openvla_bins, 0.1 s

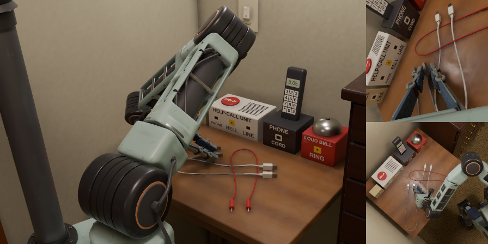R 78 85 1303, 67 42 61, 6 79 -61, 19. Camera 707, -7 -89 -46

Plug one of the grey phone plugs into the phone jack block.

128 128 128 128 128 128 34
